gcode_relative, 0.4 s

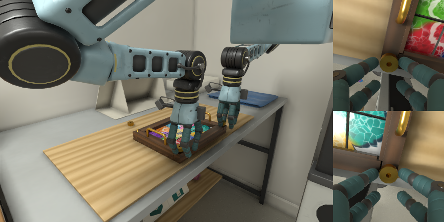R 213 -123 56, 1 0 -100, 21 -98 0, 26, tips 18 -21 131, 19 21 131, -19 20 131, -19 -20 131. L 213 117 56, -1 0 -100, 21 -98 -1, 26, tips 19 21 132, 19 -21 131, -19 -19 131, -19 19 131. Base. Camera -76 490 332, 65 -68 -34, -72 -69 -1

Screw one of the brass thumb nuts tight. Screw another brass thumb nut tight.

T1 G91 G1 X11.8 Y-10.6 Z0.5 A0.0 B0.0 C48.8 S25.4
T2 G91 G1 X11.2 Y-10.3 Z0.2 A-0.1 B0.2 C48.8 S25.5
